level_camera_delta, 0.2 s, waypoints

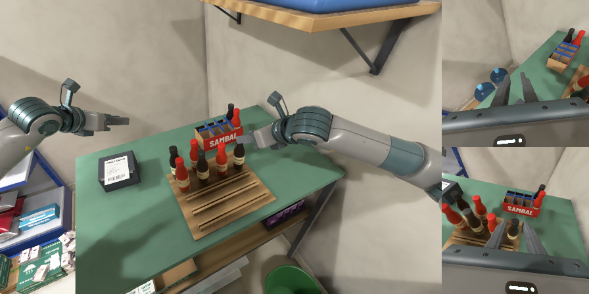R 83 422 518, -42 64 64, 84 1 54, 44. L -340 395 574, 22 57 79, 96 -1 -27, 27. Base. Head -5 42. Camera 1462, 0 67 74, 100 0 0

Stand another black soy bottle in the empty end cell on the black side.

R489523516501500500500 L500500500 B500500500
